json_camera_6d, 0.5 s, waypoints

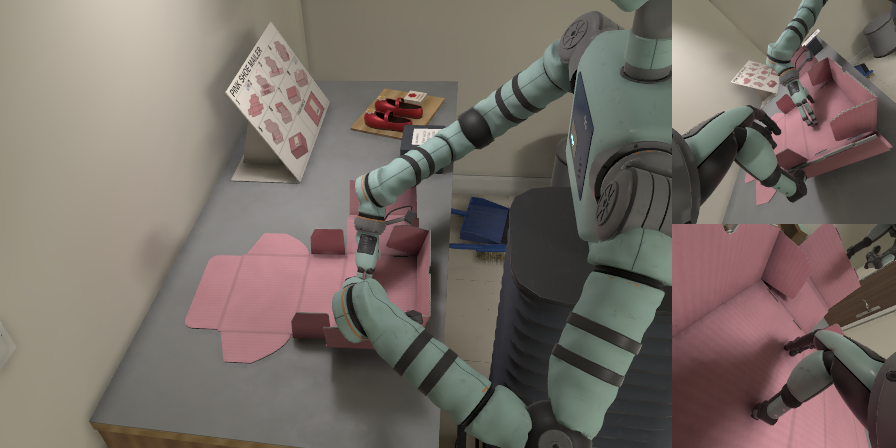R 64 126 1279, -3 75 66, -27 63 -73, 81, tips 14 -8 102, 18 89 104, 4 90 105. L 38 155 1039, 4 63 77, 21 75 -63, 37, tips 12 -3 96, 13 -68 92, 5 -37 62. Base. Camera 937, -8 -76 -64
{"right": {"position": [0.064, 0.126, 1.279], "rotation": [0.963, 0.198, -0.184, -0.268, 0.627, -0.731], "gripper": 0.081, "thumb": [0.014, -0.008, 0.102], "index": [0.018, 0.089, 0.104], "middle": [0.004, 0.090, 0.105]}, "left": {"position": [0.038, 0.155, 1.039], "rotation": [0.978, -0.187, 0.096, 0.206, 0.753, -0.625], "gripper": 0.037, "thumb": [0.012, -0.003, 0.096], "index": [0.013, -0.068, 0.092], "middle": [0.005, -0.037, 0.062]}, "base": [0.000, 0.000, 0.000]}

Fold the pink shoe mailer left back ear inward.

{"right": {"position": [0.066, 0.133, 1.287], "rotation": [0.963, 0.191, -0.190, -0.268, 0.641, -0.719], "gripper": 0.081, "thumb": [0.017, -0.006, 0.102], "index": [0.017, 0.089, 0.104], "middle": [0.004, 0.086, 0.107]}, "left": {"position": [0.035, 0.133, 1.026], "rotation": [0.978, -0.188, 0.096, 0.208, 0.785, -0.584], "gripper": 0.030, "thumb": [0.012, -0.010, 0.091], "index": [0.013, -0.069, 0.091], "middle": [0.005, -0.037, 0.062]}, "base": [0.000, 0.000, 0.000]}
